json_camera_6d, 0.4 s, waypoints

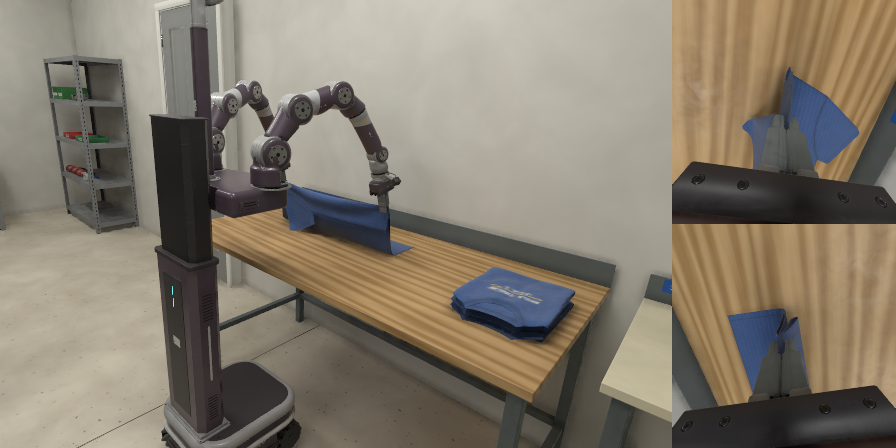R 190 -58 1617, 16 90 40, -67 40 -62, 5. L -263 -202 2020, 8 87 48, 68 -40 62, 4. Base. Camera 617, 4 -96 -29
{"right": {"position": [0.190, -0.058, 1.617], "rotation": [0.723, 0.167, -0.670, -0.671, 0.400, -0.624], "gripper": 0.005}, "left": {"position": [-0.263, -0.202, 2.020], "rotation": [-0.732, -0.275, 0.623, 0.677, -0.400, 0.618], "gripper": 0.004}, "base": [0.000, 0.000, 0.000]}

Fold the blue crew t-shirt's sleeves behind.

{"right": {"position": [0.212, -0.097, 1.627], "rotation": [0.721, 0.165, -0.672, -0.665, 0.436, -0.606], "gripper": 0.000}, "left": {"position": [-0.246, -0.240, 2.029], "rotation": [-0.733, -0.284, 0.619, 0.673, -0.437, 0.597], "gripper": 0.000}, "base": [0.000, 0.000, 0.000]}
